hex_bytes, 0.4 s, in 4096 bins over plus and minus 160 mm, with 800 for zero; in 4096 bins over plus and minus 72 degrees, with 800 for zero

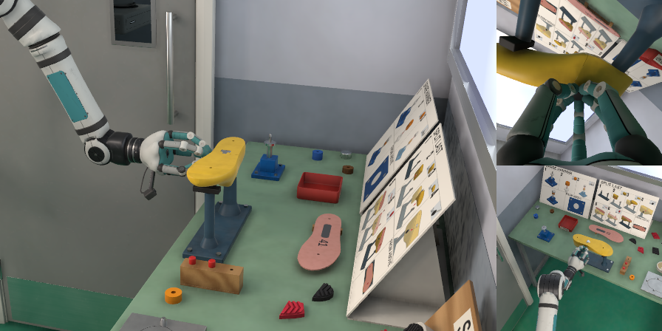R -82 504 1285, 97 -1 -23, 20 -42 89, 10, tips 0 -14 145, 11 -4 146, 7 10 145, -8 11 146, -14 -5 146. Base. Camera 1521, 1 37 93, 100 -3 0

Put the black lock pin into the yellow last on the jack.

80080280A800800800FFF80D6E58DA97479894D8C790D91373D97196965B78B99A800800800
